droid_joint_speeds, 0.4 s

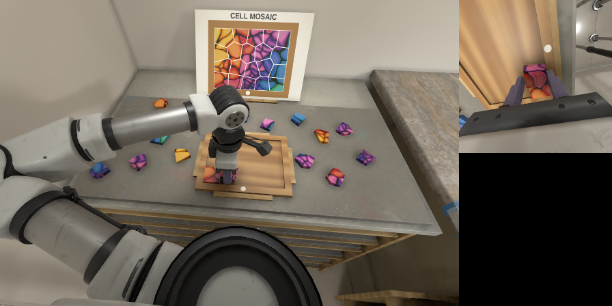R joints -78 98 84 141 80 87 27, 543 38 64, 0 0 -100, -100 -1 0, 46. Torso joints 624. Base. Head 5 53. Camera 244 7 548, 60 5 -80, 9 -100 0

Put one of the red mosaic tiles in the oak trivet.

[-0.01, -0.03, 0.04, 0.00, 0.04, -0.02, 0.03, 0.63, 0.000, 0.000, 0.000, 0.000, 0.00, 0.00]
